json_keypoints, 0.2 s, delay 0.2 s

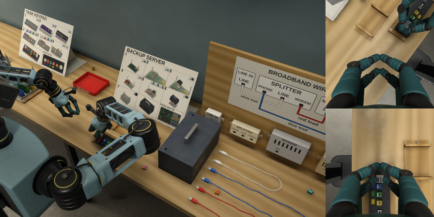R 453 62 858, 0 41 -91, 100 -1 0, 0, tips 19 -6 130, 19 7 130, -19 14 131, -19 -14 131. L 453 202 901, 23 -32 -92, -81 -58 0, 0, tips 19 7 130, 19 -7 130, -19 -7 131, -19 7 130. Base. Camera -162 -695 1872, 61 40 -69, 54 -84 0
{"right": {"points": [452.9, 13.0, 967.2, 443.2, 61.9, 857.6, 463.2, 61.7, 857.6], "thumb": [18.6, -6.2, 130.4], "index": [18.6, 7.0, 130.5], "middle": [-18.6, 14.5, 130.8], "ring": [-18.6, -13.9, 130.9]}, "left": {"points": [425.6, 239.9, 1011.3, 445.3, 196.1, 900.9, 461.5, 207.8, 900.9], "thumb": [18.5, 6.5, 130.4], "index": [18.6, -6.6, 130.4], "middle": [-18.6, -6.6, 130.8], "ring": [-18.6, 6.5, 130.0]}, "base": [0.0, 0.0, 0.000]}

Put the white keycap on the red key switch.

{"right": {"points": [452.4, 12.3, 963.2, 442.4, 59.8, 853.0, 462.9, 59.5, 852.9], "thumb": [18.6, -4.4, 129.4], "index": [18.6, 3.9, 129.2], "middle": [-18.6, 9.5, 129.1], "ring": [-18.6, -8.9, 129.2]}, "left": {"points": [425.8, 239.7, 1011.3, 445.5, 196.1, 900.8, 461.7, 207.8, 900.9], "thumb": [18.5, 5.0, 129.7], "index": [18.6, -2.0, 128.5], "middle": [-18.6, -2.6, 129.0], "ring": [-18.6, 3.9, 128.9]}, "base": [0.0, -0.1, 0.000]}
